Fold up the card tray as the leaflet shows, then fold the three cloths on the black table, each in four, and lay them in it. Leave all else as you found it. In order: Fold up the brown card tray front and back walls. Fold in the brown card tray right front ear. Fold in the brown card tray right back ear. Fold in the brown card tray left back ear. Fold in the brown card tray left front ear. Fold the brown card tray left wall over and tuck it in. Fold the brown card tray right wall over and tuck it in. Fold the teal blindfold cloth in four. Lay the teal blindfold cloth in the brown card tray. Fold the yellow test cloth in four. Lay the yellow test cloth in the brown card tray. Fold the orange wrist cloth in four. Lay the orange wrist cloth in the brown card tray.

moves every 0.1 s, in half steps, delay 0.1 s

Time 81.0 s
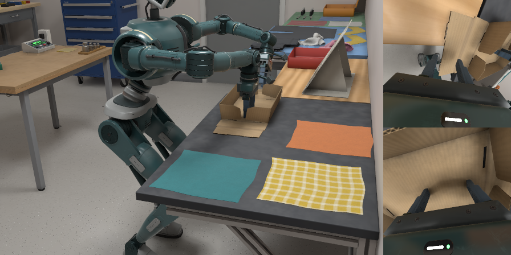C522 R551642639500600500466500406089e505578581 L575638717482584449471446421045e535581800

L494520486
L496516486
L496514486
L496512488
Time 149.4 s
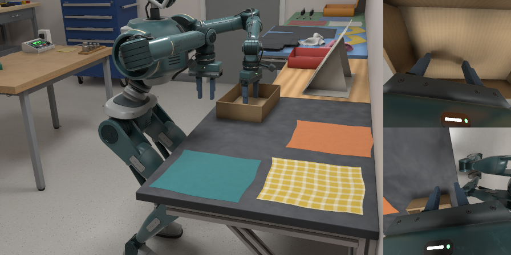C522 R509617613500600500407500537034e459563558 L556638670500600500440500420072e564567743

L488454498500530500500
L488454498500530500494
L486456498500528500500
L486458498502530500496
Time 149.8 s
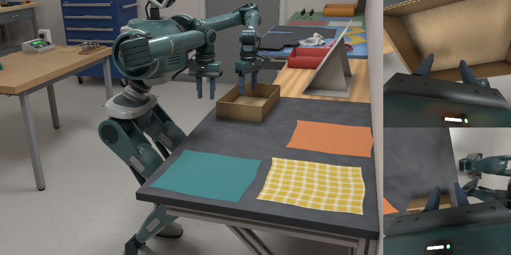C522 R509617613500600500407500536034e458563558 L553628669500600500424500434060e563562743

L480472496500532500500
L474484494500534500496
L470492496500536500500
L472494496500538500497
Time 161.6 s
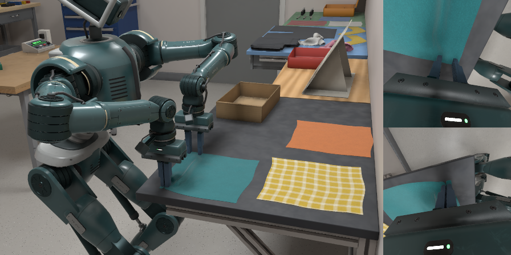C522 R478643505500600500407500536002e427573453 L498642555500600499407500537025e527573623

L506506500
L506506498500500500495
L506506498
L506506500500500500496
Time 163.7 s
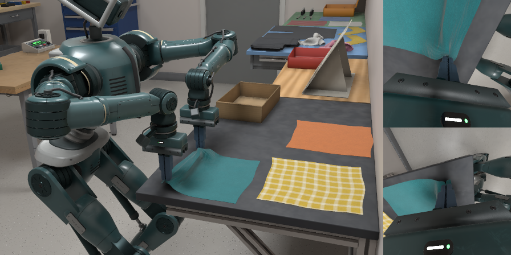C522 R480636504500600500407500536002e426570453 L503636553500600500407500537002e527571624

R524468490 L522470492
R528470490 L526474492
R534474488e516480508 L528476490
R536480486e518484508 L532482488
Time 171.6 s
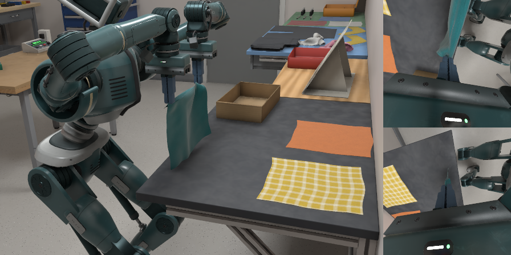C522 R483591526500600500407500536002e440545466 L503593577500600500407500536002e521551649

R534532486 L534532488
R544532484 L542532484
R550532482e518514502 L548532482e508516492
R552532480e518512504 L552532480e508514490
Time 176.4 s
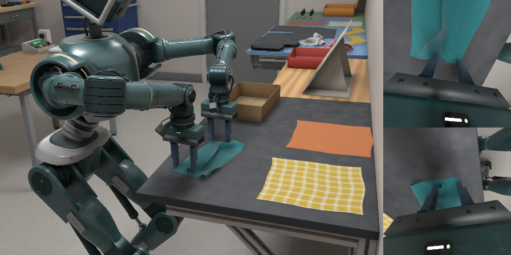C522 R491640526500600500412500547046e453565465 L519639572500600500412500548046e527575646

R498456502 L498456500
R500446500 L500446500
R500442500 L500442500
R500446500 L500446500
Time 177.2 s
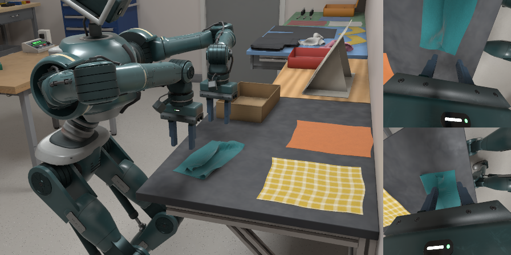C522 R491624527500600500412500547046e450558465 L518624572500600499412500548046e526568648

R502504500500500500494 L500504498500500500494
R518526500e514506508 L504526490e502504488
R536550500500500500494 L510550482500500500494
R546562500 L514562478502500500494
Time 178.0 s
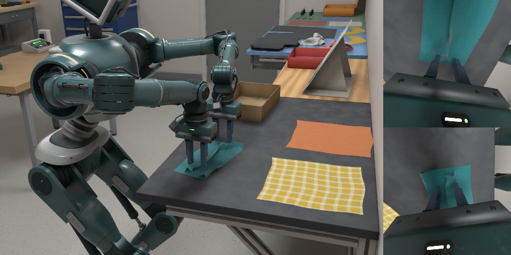C522 R500640527499600500412500547031e457565469 L521639568500600501412500547034e528574642

R500512500 L500514500
R500506500 L500510500500500500497
R500506500 L500508500
hold
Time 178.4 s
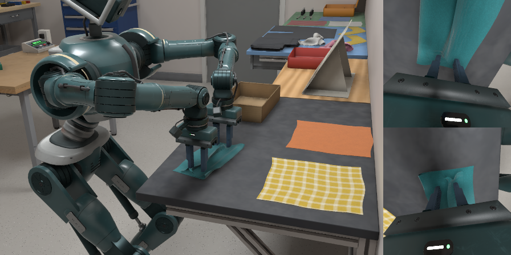C522 R500642527500600500412500547031e458567469 L521642567500600500412500548031e528577642

L500504500
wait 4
R498502502500500500505 L498504500500500500505
R496502502500500500510 L496504502500500500509
R494502504 L494504502
R494502502500500500507 L494504502500500500514
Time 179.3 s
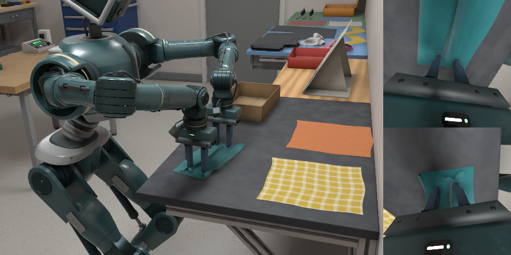C522 R500643527500600500412500547039e458567469 L521642568500600500412500547031e528577642

R494502502 L494504504
R494502502500500500505 L496504504500500500512
R492502504 L496504504
R492502504500500500506 L496504504500500500504
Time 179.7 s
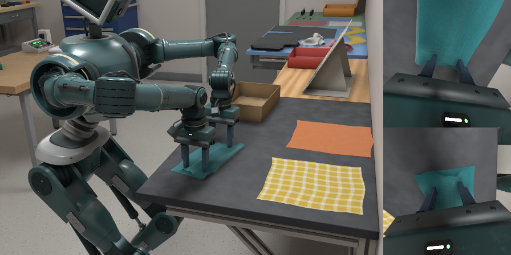C522 R499643527500600500412500547051e458567469 L520642568500600500412500548049e528577642

R494502502 L494504504
R494502502500500500505 L494504504500500502505
R494502502 L494504504
R494502502500500500505 L494504504500500500504
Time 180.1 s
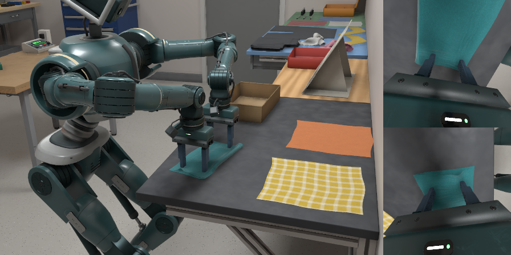C522 R497643528500600500412500547061e457567468 L519642568500600499412500548057e528577643

R494502502 L494504504
R494502502
hold
L498504502
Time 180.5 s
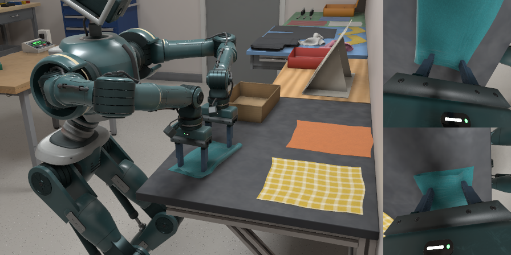C522 R496643529500600500412500547066e457567468 L518642569500600499412501548060e528577643

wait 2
R500500500 L498498502
R500492500 L498490502
R500470500 L500470500500496500500e498478498
R504452496500500500497e490472498 L500452498500490500500
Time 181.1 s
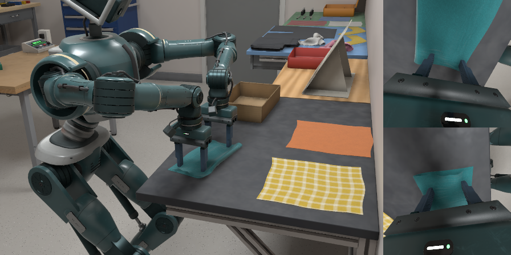C522 R496642529500600500412500547066e457566468 L518641569500600500412500548061e528576643

R520458478500498500500e488472496 L496458492502478500500
R540472458500496500494 L492476484500468500500
R547484446500496502496 L492490480500464500500
R553482443500496500495 L492488480500464500500
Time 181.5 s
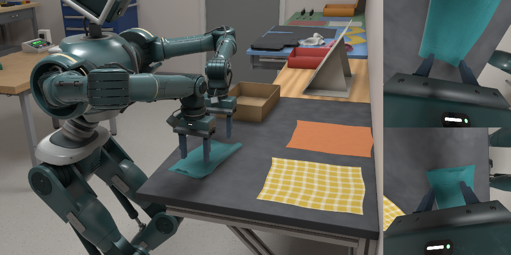C522 R500634524500600500411500546060e455562467 L517634568500600500406500534061e528571642

R551482446500496500500 L492488482500464500500
R551484446500496500497 L492488482500462500500
R549484446498496500500 L492488482500462500500
R549482446498496498496 L490488480500464502500
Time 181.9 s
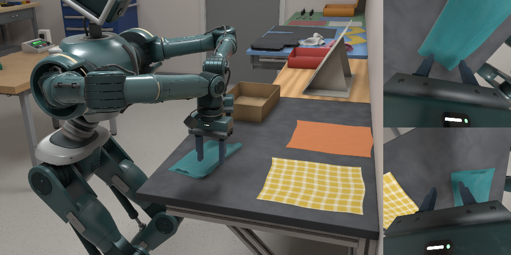C522 R511630513499600500410499544052e453563466 L515631564500600500400500508061e528570638

R549482446500496498500 L490490480500464502500
R551484446500496500497 L492490482500464500500
R551484446500496500500 L492488482500464500500
R552482448500496500496 L492488482500462500500
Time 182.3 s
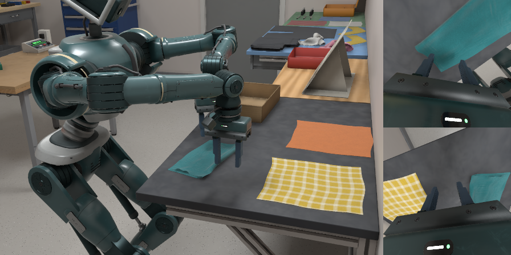C522 R521626501500600500409500541045e455564467 L513629559500600500402500481061e528569633

R549482446500496498500 L492488482500462500500
R550484448498496498496 L492488482500464500500
R551482446498496500500 L490488482500464500500
R548484450500496500500 L490490480500464500500e496484480
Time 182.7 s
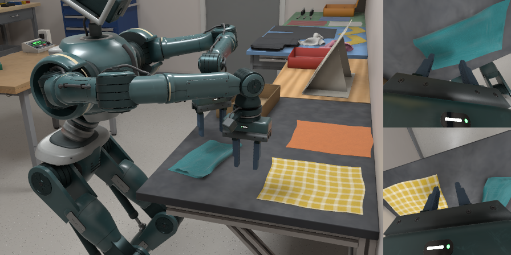C522 R532623489500600500408500538037e460564471 L512626556500600500411500455061e527567629

R530490468 L492490480500464500500
L492488482500462500500
L492488482500462500500
R500500500 L492488482500464500500
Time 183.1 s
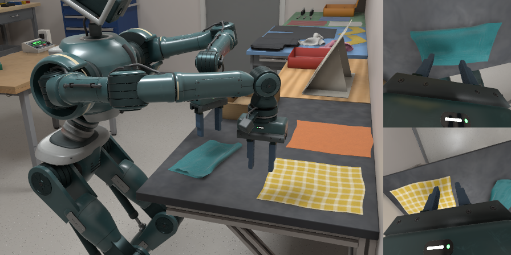C522 R538620482500600501407500536037e464565475 L510624552500600500426500433061e526564625

L492488482500464500500
L492488482500466500500
L494492488500478500500
hold
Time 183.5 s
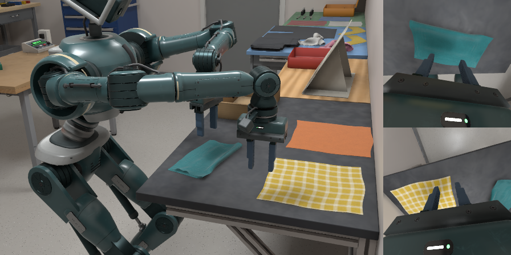C522 R538620482500600500407500536037e464565475 L508621548500600500446500416061e525562621

hold
hold
L498532498500500500495
L496564498
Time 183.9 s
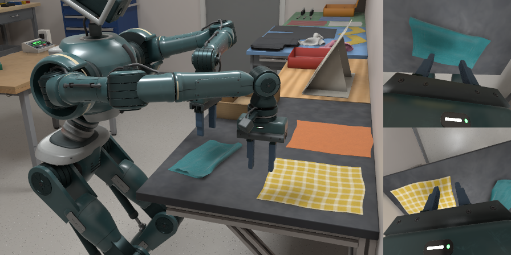C522 R538620482500600500407500537037e464565475 L508621547500600500449500414061e525562620

L494580498500502500495e504534490
L494572498
L496560498
L498542500
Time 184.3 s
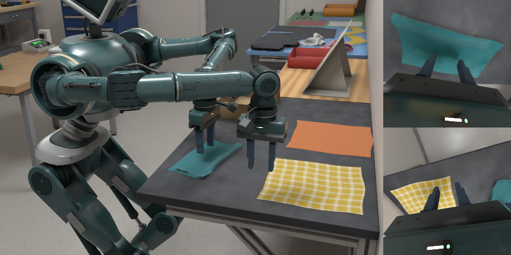C522 R538620482500600500407500537037e464565475 L507637547500600500449500414053e526569619

L500526500
L500514500
L500510500
L500508500
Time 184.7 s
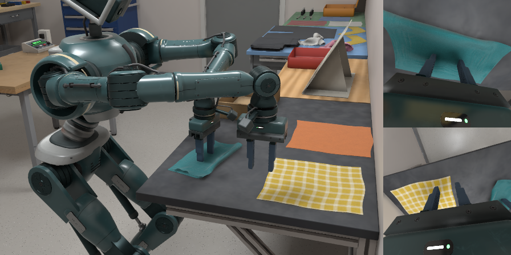C522 R538620482500600500407500537037e464565475 L507642547500600500449500414053e526572618

L500506500
hold
hold
L500508500500500502494
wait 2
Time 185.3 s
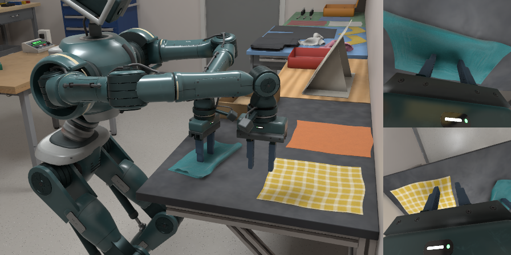C522 R538620482500600500407500537037e464565475 L507642547500600500449500414050e526573618

L500508500500500500500
L500508500500500500494
hold
hold
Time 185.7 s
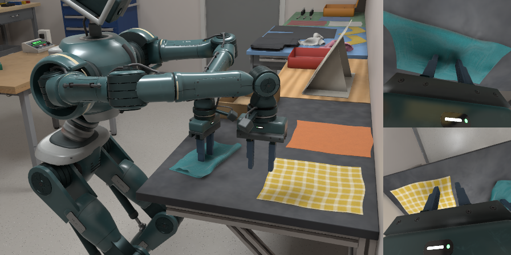C522 R538620482500600500407500537037e464565475 L507642547500600500449500414042e526573618

hold
L500508502500500500494
hold
hold
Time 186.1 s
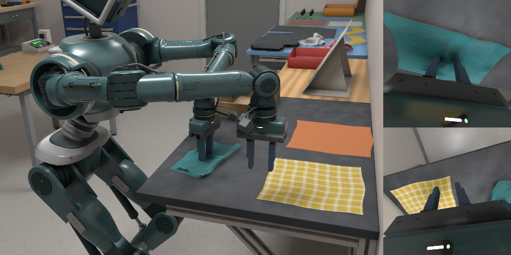C522 R538620482500600500407500537037e464565475 L507642547500600500449500414036e526573618

hold
L498508500500500502495
hold
hold
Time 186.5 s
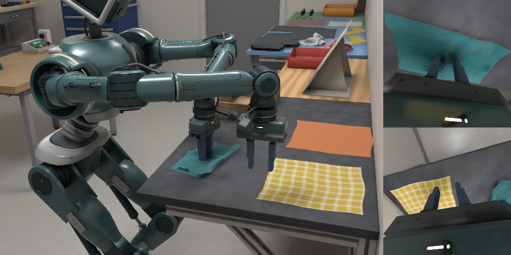C522 R538620482500600500407500537037e464565475 L507642547500600500449500414032e526573618

hold
L500508500500500500494
hold
hold
hold
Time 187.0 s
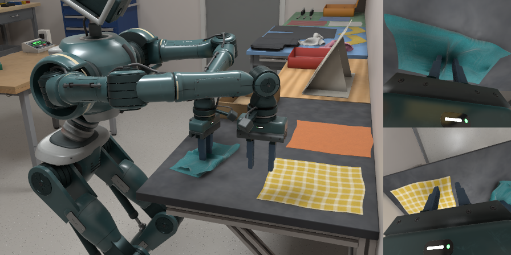C522 R538620482500600500407500537037e464565475 L507642546500600500449500414026e526573618

L500508502500500502495
hold
hold
hold
L498508500500500500494
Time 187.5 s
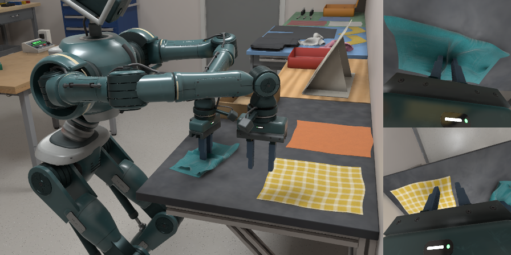C522 R538620482500600500407500537037e464565475 L507642547500600500449500414022e526573618

hold
hold
hold
L498508500500500502494
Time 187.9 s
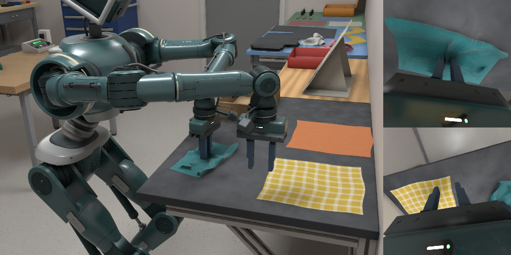C522 R538620482500600500407500537037e464565475 L507642547500600500449500414017e526573618

hold
hold
hold
L500508500500500500496
hold
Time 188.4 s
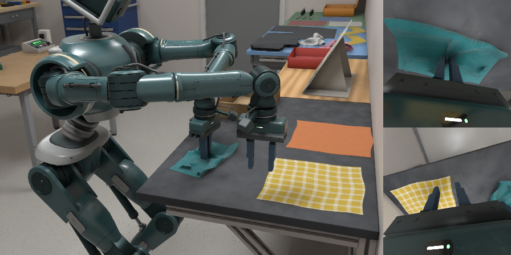C522 R538620482500600500407500537037e464565475 L507642547500600500449500414012e526573618

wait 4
L500500500
hold
hold
hold
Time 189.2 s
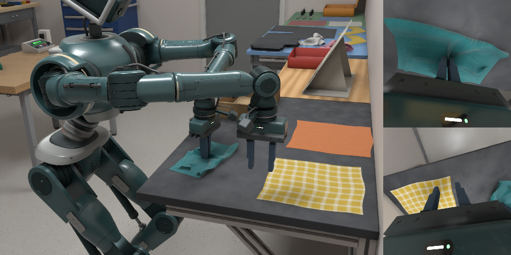C522 R538620482500600500407500537037e464565475 L507642546500600500449500414005e526573618

hold
L500502500500500500497
L500504500
hold
hold
hold
L500504500500500500504
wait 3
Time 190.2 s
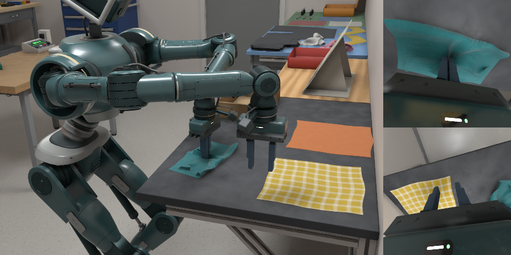C522 R538620482500600500407500537037e464565475 L507642547500600500449500414002e526573618

hold
L500506500500500500510
L500506500500500500515
hold
L500506500502500500508
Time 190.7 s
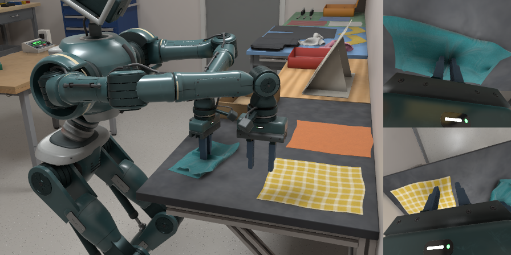C522 R538620482500600500407500537037e464565475 L507642546500600499449500414017e526573618

hold
L502506502500500500509
hold
L500506502500500500509
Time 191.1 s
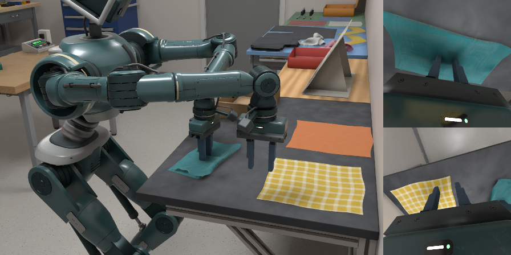C522 R538620482500600500407500537037e464565475 L507642546500600500449500414033e526573618

hold
L500506502500500500509
hold
hold
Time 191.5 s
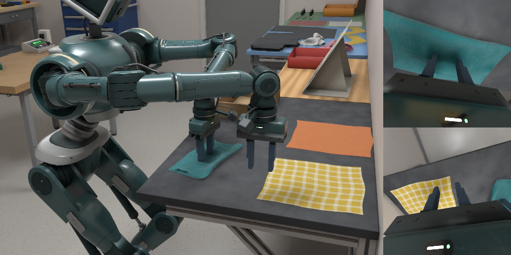C522 R538620482500600500407500537037e464565475 L507642546501600499449500414049e526573618

hold
L500504502502500502505
L500500502
L502494502500500500514
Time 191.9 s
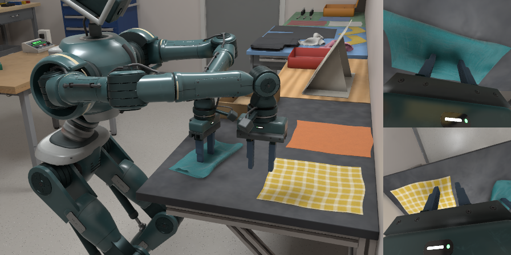C522 R538620482500600500407500537037e464565475 L507642546500600500449500414054e526573618

L502488500
L502486498500500500519
L504490498
L504494498500500500520
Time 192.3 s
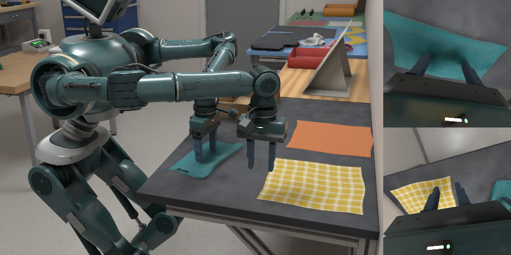C522 R538620482500600500407500537037e464565475 L507640546500600500449500414081e526572618

L504496498
L504500498500500500517
L502502498
L502506498
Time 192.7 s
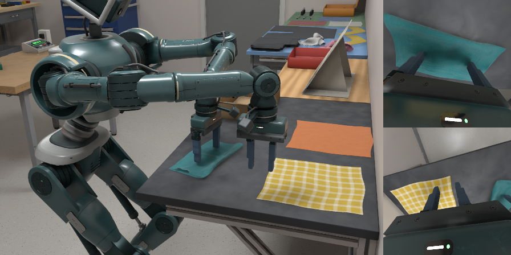C522 R538620482500600500407500537037e464565475 L508639546500600500449500414108e526572618

L502508498
L502512498
L500514500
L500514500
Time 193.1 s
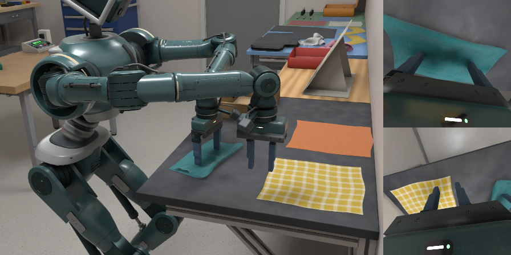C522 R538620482500600500407500537037e464565475 L508641545500600500449500414108e526573617

L500514500
L500516500
L500518500
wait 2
L500518500500500502494
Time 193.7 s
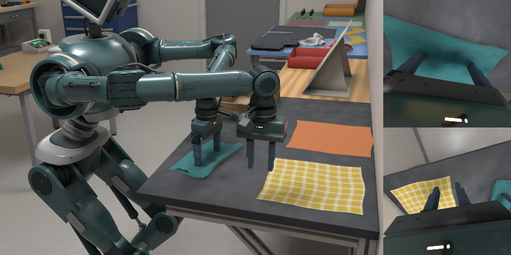C522 R538620482500600500407500537037e464565475 L508642546501600500449500414108e526574617

hold
hold
hold
L500518502500500500495
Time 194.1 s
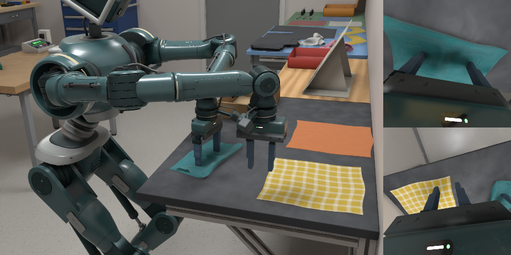C522 R538620482500600500407500537037e464565475 L508642545500600500449500414102e526574617

hold
hold
hold
L500518502500500502494
hold
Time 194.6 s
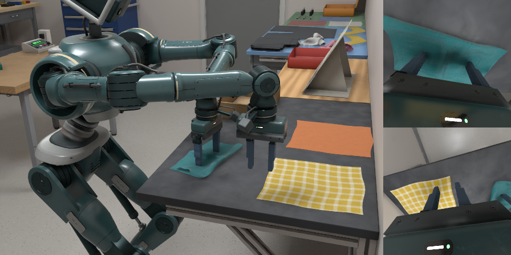C522 R538620482500600500407500537037e464565475 L508642545501600500449500414098e526574617

hold
hold
L498518502500500500495
hold
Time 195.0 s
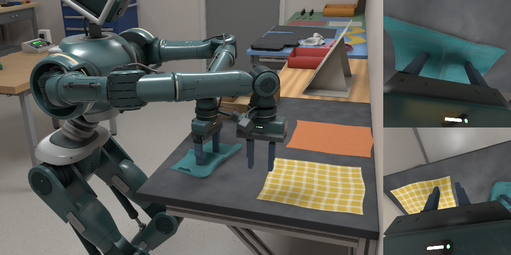C522 R538620482500600500407500537037e464565475 L508642545501600500449500414089e526574617

L498518502500500502500
hold
L500518502500500502494
hold
